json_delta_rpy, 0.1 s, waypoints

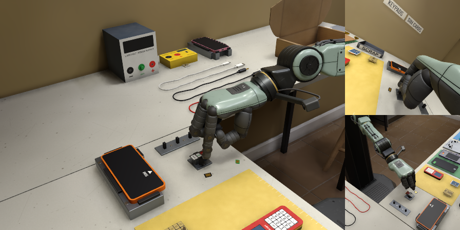R 608 -111 46, 45 -1 -89, 87 -23 44, 0, tips 27 53 96, 23 57 149, 8 53 90, -14 48 80. Camera 893 336 461, -36 -77 -52, -89 46 -6

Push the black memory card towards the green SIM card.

{"arm": {"position": {"x": 2.7, "y": 10.4, "z": -7.1}, "rotation": {"roll": -0.2, "pitch": 0.4, "yaw": 0.2}, "thumb": {"thumb_x": 0.8, "thumb_y": -0.6, "thumb_z": -0.1}, "index": {"index_x": -0.1, "index_y": 0.5, "index_z": 0.4}, "middle": {"middle_x": -0.2, "middle_y": -0.5, "middle_z": 0.5}, "ring": {"ring_x": 0.0, "ring_y": 0.0, "ring_z": -0.1}}}
